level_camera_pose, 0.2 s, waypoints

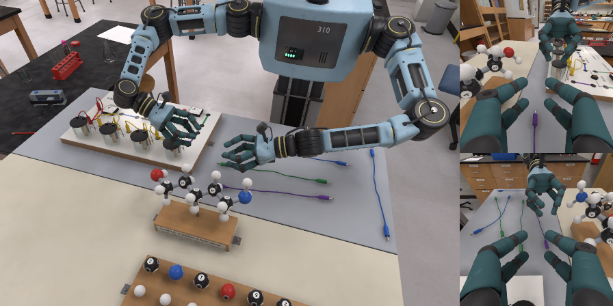R -105 565 648, 85 47 -26, -29 0 -96, 24, tips 19 -20 131, 19 20 131, -19 20 131, -19 -20 131. L 8 580 581, -94 31 11, 12 0 99, 24, tips 19 20 131, 19 -20 131, -19 -20 132, -19 20 131. Base. Camera 1585, 1 70 71, 100 -2 0
R474641412585547474471500404024t500500500i500500500m500500500r500500500 L502645395406531511512500599024t500500500i500500500m500500500r500500500 B500500500

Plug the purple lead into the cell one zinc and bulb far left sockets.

L501660395406531511512500599024i500500501
